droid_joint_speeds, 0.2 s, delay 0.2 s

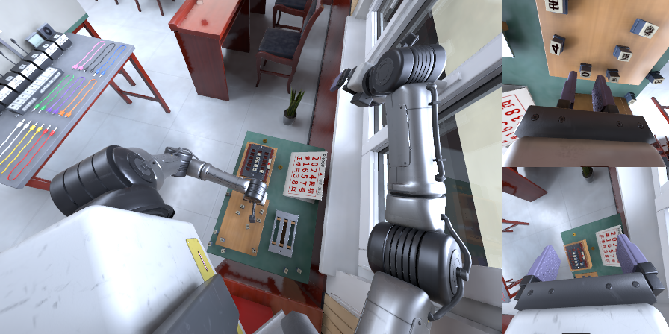R joints 79 -12 -59 57 56 -77 28, 633 206 517, 35 45 -82, 57 -80 -19, 94. L joints 5 33 -52 110 25 -86 92, 292 168 61, 0 0 -100, -63 78 0, 28. Torso joints 510. Base. Head 57 68. Camera 191 48 874, 20 31 -93, 84 -54 0

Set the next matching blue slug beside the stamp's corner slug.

[0.00, 0.00, 0.00, 0.00, 0.00, 0.00, 0.00, 0.00, 0.00, 0.00, 0.00, 0.01, 0.00, -0.01, 0.00, 0.70, 0.000, 0.000, 0.000, 0.00, 0.00, 0.00]
